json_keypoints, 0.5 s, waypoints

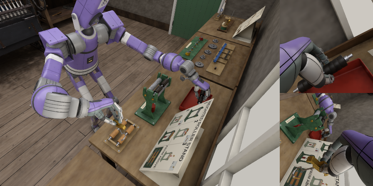R 661 -239 316, 53 22 -82, -18 97 14, 4, tips 15 36 125, 22 54 126, 4 56 126, -12 49 122. L 779 334 101, 28 -4 -96, -93 -26 -26, 17, tips 16 -29 124, 21 -64 125, 5 -56 124, -12 -62 122. Base. Camera 955 -413 835, -47 49 -73, 70 72 3
{"right": {"points": [598.0, -265.3, 414.4, 663.2, -250.7, 314.0, 658.8, -227.0, 317.5], "thumb": [15.4, 35.7, 125.0], "index": [21.8, 53.7, 125.8], "middle": [4.2, 56.4, 125.7], "ring": [-12.5, 49.1, 122.0]}, "left": {"points": [745.8, 338.7, 216.2, 762.1, 329.3, 96.3, 796.1, 338.7, 105.7], "thumb": [16.0, -28.8, 124.0], "index": [21.1, -64.2, 125.4], "middle": [4.6, -56.5, 124.0], "ring": [-12.4, -62.4, 121.8]}, "base": [0.0, 0.0, 0.000]}

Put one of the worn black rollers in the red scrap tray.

{"right": {"points": [597.2, -265.4, 415.0, 662.1, -248.5, 315.0, 658.4, -229.1, 318.0], "thumb": [16.9, 44.9, 122.6], "index": [19.9, 45.5, 122.2], "middle": [4.3, 54.7, 125.1], "ring": [-12.5, 49.0, 122.0]}, "left": {"points": [746.4, 337.6, 200.0, 770.6, 330.7, 82.2, 790.4, 336.2, 87.9], "thumb": [17.0, -50.5, 116.9], "index": [20.4, -49.2, 120.5], "middle": [4.7, -57.0, 124.2], "ring": [-11.9, -57.3, 120.0]}}
